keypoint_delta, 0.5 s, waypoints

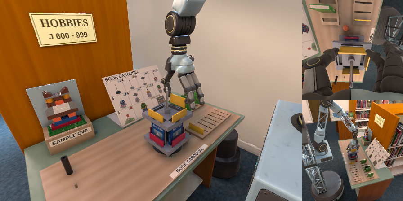R 103 265 586, 0 100 -1, 66 -1 -75, 78, tips 0 -52 176, 30 97 176, 0 49 178, -30 95 177. Camera 499, -2 43 90, 100 5 0

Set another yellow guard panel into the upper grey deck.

R500512502509500489491500511t500516498i500500500m500476496r500500500
